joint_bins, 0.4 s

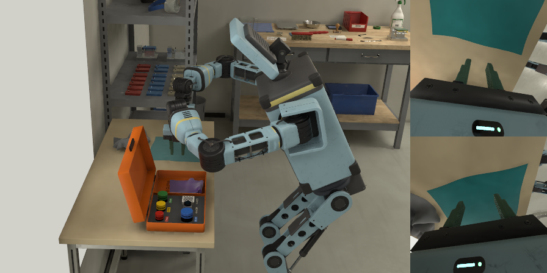R joints 121 44 -96 100 -84 79 -33, 520 -193 57, 0 14 -99, -100 2 1, 67. L joints 103 22 -70 92 -100 97 -24, 524 58 67, -1 -15 -99, -100 1 0, 35. Torso joints 394. Base. Camera 379 2057 1052, 1 -91 -41, -100 -3 3

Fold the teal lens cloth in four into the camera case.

128 134 127 129 127 128 123 122 129 105 121 108 121 125 129 81 128 128 128 128
